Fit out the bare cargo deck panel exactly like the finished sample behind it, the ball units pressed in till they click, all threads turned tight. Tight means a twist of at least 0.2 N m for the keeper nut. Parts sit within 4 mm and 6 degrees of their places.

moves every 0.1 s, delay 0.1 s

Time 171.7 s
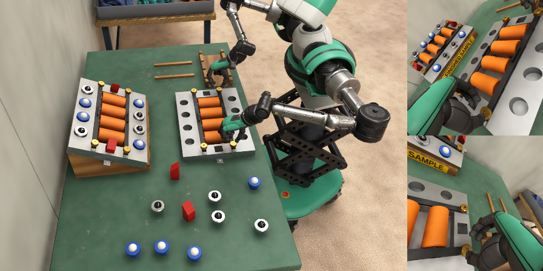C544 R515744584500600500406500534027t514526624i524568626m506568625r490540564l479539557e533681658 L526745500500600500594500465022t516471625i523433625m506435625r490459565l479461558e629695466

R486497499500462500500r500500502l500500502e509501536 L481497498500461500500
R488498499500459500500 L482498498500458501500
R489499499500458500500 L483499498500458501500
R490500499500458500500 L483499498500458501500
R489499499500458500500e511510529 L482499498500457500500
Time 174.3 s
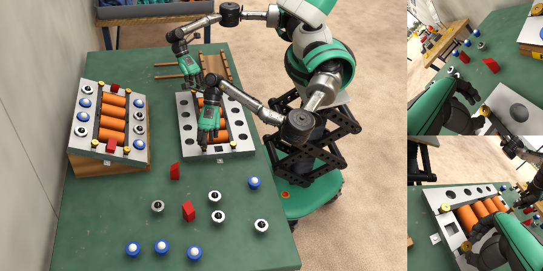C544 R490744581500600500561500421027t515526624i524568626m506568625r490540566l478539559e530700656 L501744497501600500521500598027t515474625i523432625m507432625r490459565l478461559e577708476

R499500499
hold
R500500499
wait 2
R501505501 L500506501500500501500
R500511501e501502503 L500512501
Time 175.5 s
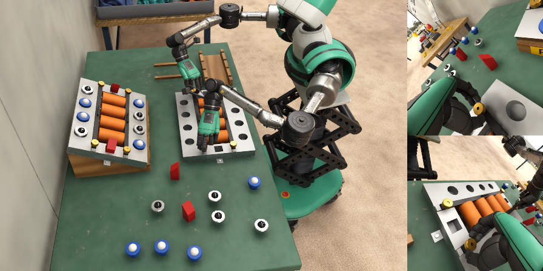C544 R490750580500600500561500421023t515528624i524565626m506565625r490540566l478539559e530702656 L501750497500600500521500598022t515471625i523434625m507434625r490459565l478461559e578711476

R500501501500547500500t500502499i499498499m500499499e511494548 L500500500500547500500t500495498m500502499
R501500501499556500500t501506498i499496498m500498498r500500498l500500499 L501499500499556500500t501490497i500503499m500503498r500500498l501499498
R501499501499555500500t502510498i499493498m500496498r500500497l501500497e514475539 L502499500499554501500t501486496i499504499m500505498r500500497
R501499500499551500500t502510498m500495498 L501499499500550501500t500488497l501499497
R501499500499547500500r500500497l501501497 L500498499500547500500i499506498m500506498r499500497
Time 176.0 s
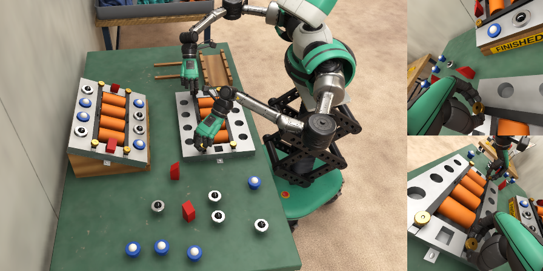C544 R490750581500600501495501400019t514530624i524564625m506564625r490540564l479539558e534697674 L501751497501600500579500561020t516469624i524435625m507435625r491459564l479460558e594707468

R501499499499544501500i498493498r500500497l501501498e506469504 L500498499500544500500t499489497r499500497l500500498
R501499499499543501500t503509498l500501498e502481498 L500499499500544501500l500500498
R502499499500545501500r500500497l500500498e497503495 L500499499501545501500r500499497l500500498
R501499499500547500500e492513486 L500498499500547500500
R500499499499549500500r500501497l500501498 L500499499500549500500t499489497r500499497l500499498
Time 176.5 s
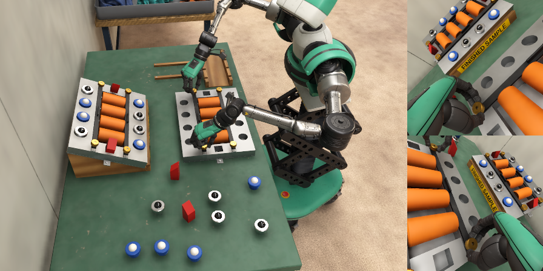C544 R490750581500600501426500433019t514530624i524564626m506564625r490540560l479540554e537688677 L501751497501600500599499486019t516469624i524435625m507435625r490459560l479460555e605704465

R500499499499550500500 L500499500501550500500
R501499499500553500500e488497457 L500499500501553500500
R500499498501558500500r499501498l500501499e489495447 L499499500500558500500r500499498l500499498e457510514
R500499498501558500500t502506499i499496499m500498500r500501499e492495444 L499499500500557500500t500493498i500503499m500504498r500499499l500500499
R500499499501548500500t501501500i500499500m500499500r500500501l500499500 L500499501500548500500t500499500i500501500m500501500r500500501l500500501
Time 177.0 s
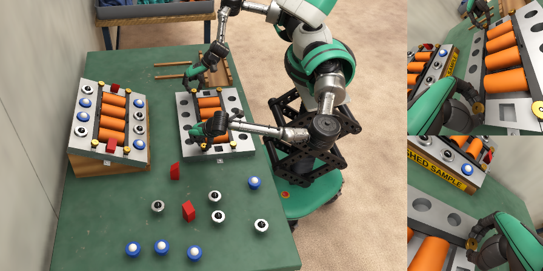C544 R490750580501600500401501517019t514529624i524563626m506563625r490541557l478541552e531688660 L501751496501600500550499413019t515469624i524435625m507435625r490458557l478459552e592708469

R501499499501533500500t501500500i500501500m500501500l500499501 L500499501500533500500t500501500i500499500m500499500r500501501
R501499500500517500500t501499500i500502500m500501500r500499501 L501499501500517500500t500501500i500498500m500498500
Rt501498500i500503500m500502500 Lt500501500i500497500m500497500
Ri500503500m500502499 Lt500501500
Li499500500
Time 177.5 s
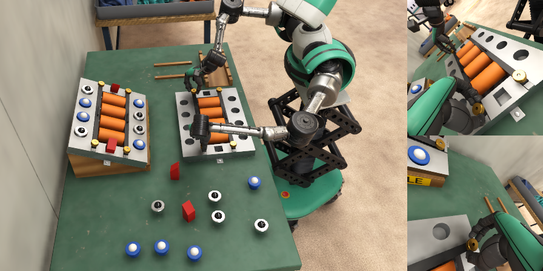C544 R490750580500600500422500562023t514527624i524565626m506566626r490541558l478541552e530689647 L501750496500600501502501400024t516472625i524433625m507433625r490459557l478459553e579710475

R501500500501491500500i500502500e501495506 L499500500499491500500t500501499i500501500
R501500501501468500500r500500503l500500502 L499499499499468500500
R502498503500448500500r500499504l500499503e505493547 L500498498500447500500
R503498503500439499500m500500501 L502497499500439501500t500501500r500500502l500500501
R502497502500440500500e512500554 L501497500500440501500
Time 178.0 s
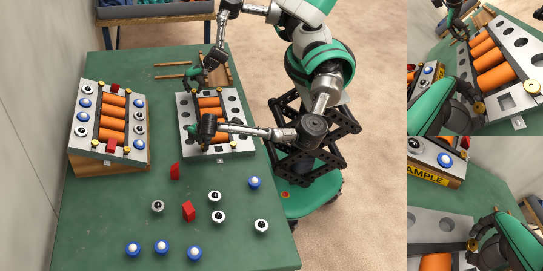C544 R490750580500600501404500529027t515526624i524568626m506567625r490540561l478540554e531687656 L500751496501600499540499408026t516473624i524433625m507432626r490459557l478459553e589709470

R499499501500444500500r500500502l501500502 L501498501501444501500
R499499500500448500500e511503534 L500500501501448501500r500500501l501501501
R500500500500451500500r500500502e509503525 L500500501501452501500
R499499501499454500500r500500502l500500502 L500499501501454501500
R499498501499455500500 L500498500501455501500r500500501l500501501
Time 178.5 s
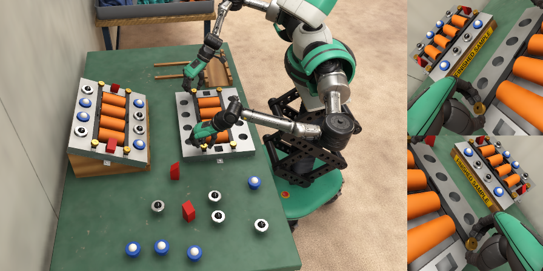C544 R491750581500600502421501438027t515526624i524568626m506568626r490540564l479540557e536688676 L501750496501600500598499479027t516474624i524433625m507432626r490459560l478460555e604704465

R499499500499456500500r500500502 L500500501500455500500r500501503l500501502e484502503
R499499500499456500500l500500501 L500500501500455500500t499500500i500499500r500501505l501501503
R498500499500455500500t500502500i500497500m500498500l500499501e492537485 L500500501500455500500t499499500i500501500m500502500r500501505l501501504
R499501500500450500500t500505500i500494500m500494500 L500501501501451500500t499496500i500504500m500506500
R500503500500445499500t500505500i500493500 L499502501501445499500t500496500l500500502
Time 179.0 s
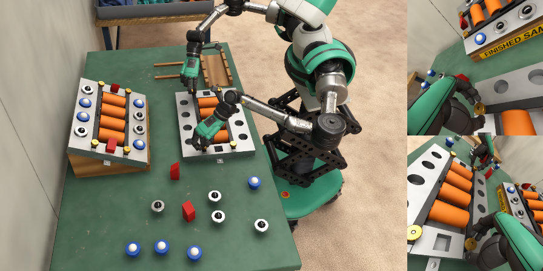C544 R490749581499600501487500401026t515526624i524568626m506567626r490540566l478539559e535699676 L501750497500600501584500554027t515474624i524433625m507432626r490460564l479461558e597706467

R499501500500448500500t500505500i500498500m500499500 L499502501500448499500t500496500i500504500m500506500e454509521
R500502500500459500500t500502499i499496498m500498498 L501502501500459499500t501498500i499500500m500501499
R500501500500492500500t501508498i499495498m500496498r500501498l501501499 L501501501499492499500t502494498i499501499m499503498r500499499l500500499
R501501501501530500500t501510497i499493498m500495498r500500497l501501497 L501501500499530498500t502489497i499503499m499505497r500500497l501500497
R501499502501552501500t501511497e512494550 L502500500499551499500t502491498i500503499
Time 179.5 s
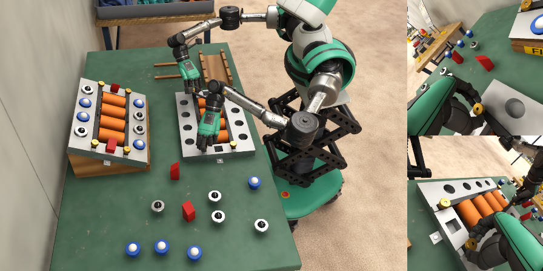C544 R490750580500600499552499415020t515529625i524564625m506563625r490540566l479539559e531705659 L500750497499600500532500595021t514472624i523436625m506436626r490460566l479461560e581710474

R502499502500555501500t501511497r500500497l501500497 L502499499499554500500t500492498m500504499r500500497l501499497
R501500501499552501500t502510497i499493498m500494498r500500497 L501500499500552500500t498491498i500504499r500500497l501500497
R501500501499550501500t503510497l500500498e510479523 L500499499500550500500i499505498m500505498r500500497
R502500501499549501500r499500497l500500498 L501500498500549500500t497491497i499505499r500500497l500500498
R502500500499548500500e501487501 L500500498500549500500r500500497l500500498
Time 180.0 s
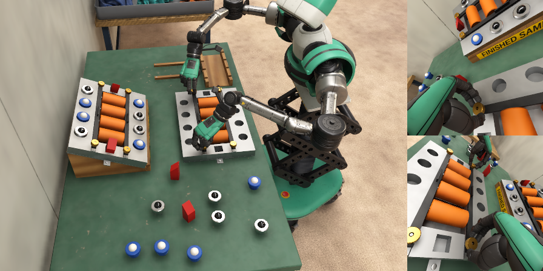C544 R490750581500600501467501406018t514531624i525564626m506564625r491540561l479540555e536700678 L501751497501600500594500535019t516470624i524436625m506436625r491460561l480461555e600705466

R501500500499549500500i498492498r500501497l500501498 L500500498500549500500l500499498
R501500500500549500500 L500500498500549500500r500499498l500499498
R501499500500550501500 L500500498501550500500
R501499499500551501500r499501498l500501498e488494466 L499500498501551500500e478504505
R501500499500554501500 L499500498501553500500t497491498r499499499l500499499
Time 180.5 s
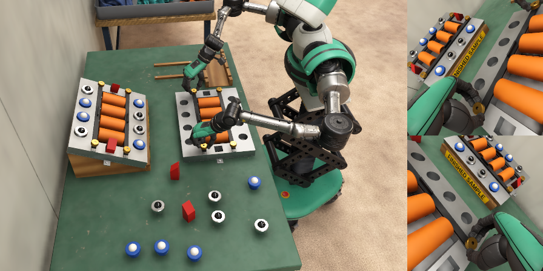C544 R490750581501600500407501462018t515531624i524565626m506564625r491541558l479541552e534695674 L501751497501600499588499453019t516470624i524436625m506436625r491460557l479460552e603705466

R501500499501559500500e488498447 L499500499500558500500
R501499499501557500500t501506499i499496499m500497499 L499500500500557500500t498495499i500503499m500503499
R501499499501547500500t500501500i500499500m500501500r500500501l500500501 L499500500501548500500t501500500i500501500m500501500r501501501l500501501
R501499500501520500500t500499500i500501500 L499499500501521500500t501501500i500499500m500499500
R501499500500481500500t500499500i500502500m500502500e502494516 L500499500500481500500t500502500i500499500m500498500
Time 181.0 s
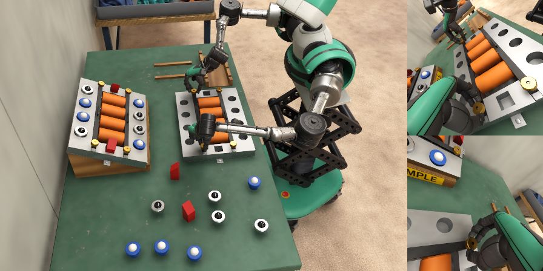C544 R490750580500600500414500552020t514530624i524565626m506564625r490541556l478542551e530696651 L500751496500600500516500401020t516470624i524435625m506436625r490459557l478459551e583709473

R501498501500451500500t501498500i500503500m500502500 L502498499500452500500i500499500
R501497502500441501500t500498500i500503500m500502500 L503496500500441500500
R501498502500442501500m500502500e512500550 L502497501501442500500
R499499501500445500500m500501500 L500499501501446501500
R499499500500448500500e512500533 L500499500501449501500i499501499
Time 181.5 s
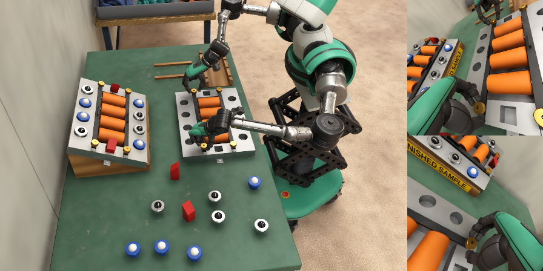C544 R491750581500600501401500487026t515527624i525569626m506567626r490541557l478542552e533695668 L501750496501600499574499433024t516472624i524433626m506433625r491460558l478460552e599706467

R499499500500450500500r500500502l500499501 L500499501501451501500
R499498500499452500500l500500503e507503517 L500499501501452501500
R499499500499453500500i499500500r500499506l501498505 L500499501501452501500
R498499500499453500500t500499500 L500499501500452500500
R498499500499452500500 L499499500500452500500e473504506
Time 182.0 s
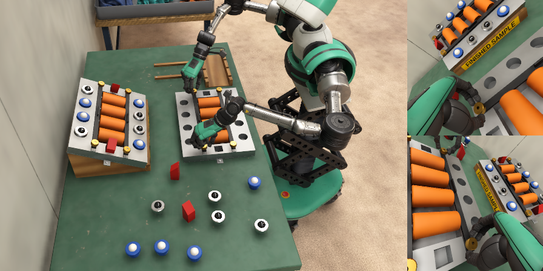C544 R490750581500600501446501416027t514527624i524569626m506568626r490541560l478541555e537696679 L501750497500600501599500512024t516472624i524433625m506434625r491460558l478460552e604704465

R499500500500451500500t501504500i500494500m500496500r500500504l500499503e492525480 L499500500500450500500t499498500i500502500m500504500r499500508l501501507
R499500500500446500500i500493500m500495500r500500503 L499501501500446500500t499497500i500503500m500505500
R500502499500444500500t500505500i500493499m500494499 L500502502501444500500t499496500
R500501499499451500500t500504500i500498499m500500499 L500502501501452499500t501500500i500499500m501500500
R500501500500469500500t500503499i499495499m500498499 L501502501500470499500t502495499i499500500m500503499
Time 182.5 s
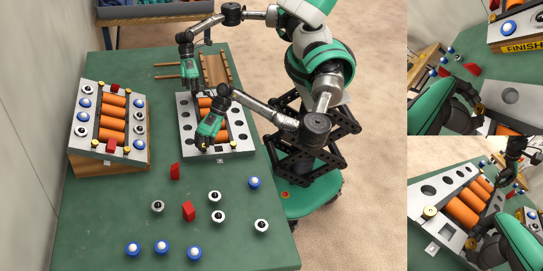C544 R490750580500600500531500405020t515529624i524565626m506564626r490540566l478539559e532706666 L501750497499600501552500585021t514471624i524435625m506436626r490460565l479461559e586708471

R500501501501508501500t501509497i499494498m500498499r500501498l501501498e502498508 L501501501499507499500t502491498i500502500m500505498r500500497l500500498
R500501501501542501500t501512496i499492498m500494498r500500497 L501501500499541499500t502488497i500504499m500506497
R501500502500556501500m500496499r500500497l501501497 L501500499499556499500r500500497l501500497
R501500501499556500500r500500497e513487541 L500500499499556500500t500489497i499504499m500506498r500500497l501499497
R501500501499553500500m500495498r500500497l501500498 L500500499500552500500i499505499
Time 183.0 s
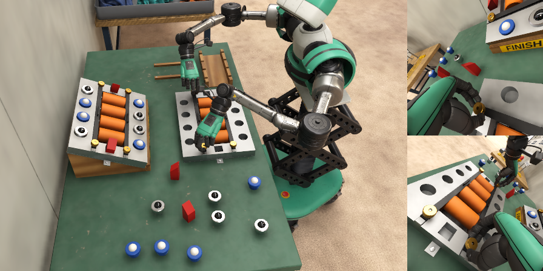C544 R490750581499600501512501401018t514531624i524564626m506564625r490540563l479540557e534706671 L501751497500600500569500573019t517470624i524435625m506437625r490460563l479461557e591708469

R501500501499550501500t503510498r500500497l500500498 L500499499500549500500r500500497l500500498
R501500500499548501500 L500500499500548500500r500499497l500500498
R501500500499548501500r500501497l500500498 L500500499500549500500
R501500500499549500500 L500500499501549500500r500499498l500499498
R501500500500550500500t503510497i498492498r500501497l500501498 L499500499501550500500e493500501
